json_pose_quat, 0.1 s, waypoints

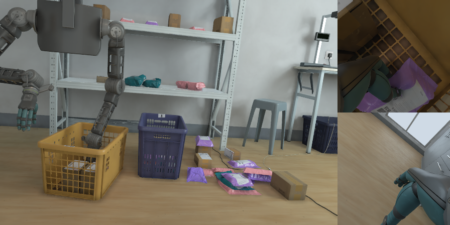R 389 -112 408, 0 0 -100, 100 0 0, 96, tips 15 -12 123, 21 106 124, 4 106 125, -13 107 122. L 10 149 62, -78 24 -58, -48 35 80, 1, tips 16 -32 124, 21 -49 125, 5 -47 126, -13 -50 123. Base. Camera 1627 221 737, -95 23 -19, 22 97 9
{"right": {"position": [0.389, -0.112, 0.408], "rotation": [0.001, 0.707, 0.707, 0.000], "gripper": 0.096, "thumb": [0.015, -0.012, 0.123], "index": [0.021, 0.106, 0.124], "middle": [0.004, 0.106, 0.125], "ring": [-0.013, 0.107, 0.122]}, "left": {"position": [0.010, 0.149, 0.062], "rotation": [0.307, 0.455, -0.763, -0.341], "gripper": 0.001, "thumb": [0.016, -0.032, 0.124], "index": [0.021, -0.049, 0.125], "middle": [0.005, -0.047, 0.126], "ring": [-0.013, -0.050, 0.123]}, "base": [0.000, 0.000, 0.000]}

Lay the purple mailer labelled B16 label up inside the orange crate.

{"right": {"position": [0.389, -0.111, 0.408], "rotation": [0.000, 0.707, 0.707, 0.000]}, "left": {"position": [0.012, 0.149, 0.045], "rotation": [0.305, 0.456, -0.763, -0.341], "thumb": [0.020, -0.073, 0.104], "index": [0.018, -0.025, 0.112], "middle": [0.005, -0.035, 0.118], "ring": [-0.012, -0.048, 0.122]}}
